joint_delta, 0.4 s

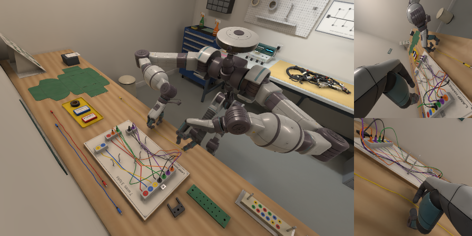R joints 113 57 -90 134 -137 81 -99, 632 -150 14, 4 0 -100, 100 -1 4, 7, tips 24 39 133, 26 78 136, 8 54 93. L joints 121 62 -75 113 99 -47 -50, 752 164 225, 60 -10 -79, 0 99 -13, 9, tips 21 -37 153, 23 -79 155, 9 -54 93. Torso joints 355. Base. Camera 1136 402 777, -59 -45 -67, -68 73 11

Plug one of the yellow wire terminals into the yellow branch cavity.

R503492505477508492487501t500499500i500500500m500500500 L500500500500500500500501t500500500i500500500m500500500 B500500500
